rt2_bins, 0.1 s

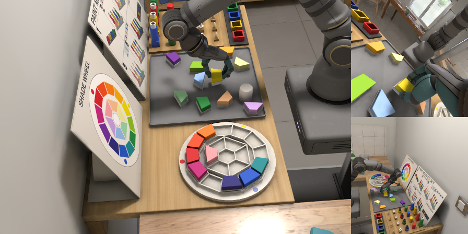R 398 -14 52, 0 0 -100, -100 0 0, 25, tips 13 21 104, 18 58 105, 3 59 105. Base. Camera 468 880 865, 5 -67 -74, -100 2 -8

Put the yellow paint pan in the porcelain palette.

0 127 133 133 128 128 115 222 128 125 130 128 130 129 128 129 128 128 128 128
